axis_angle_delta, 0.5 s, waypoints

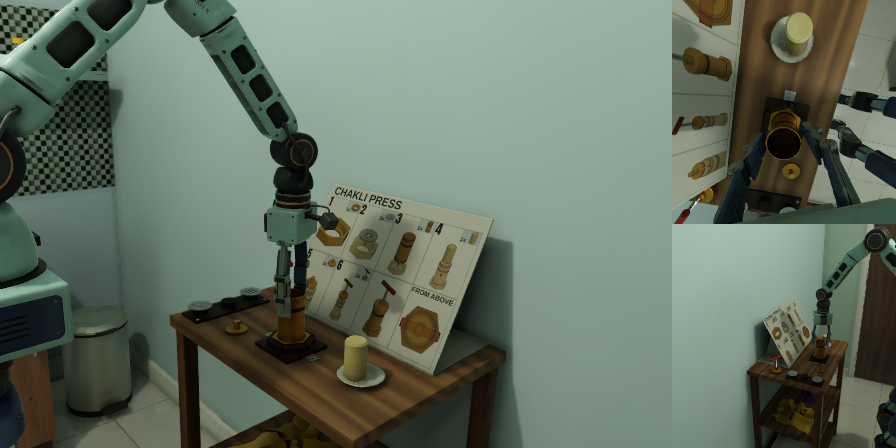R 509 -56 99, 1 0 -100, -91 -41 -1, 62. Base. Camera -136 -780 501, 70 67 -25, 70 -72 4

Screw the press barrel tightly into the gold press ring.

position: 0.0 0.0 0.0; rotation: -0.01 0.00 1.00 11.4
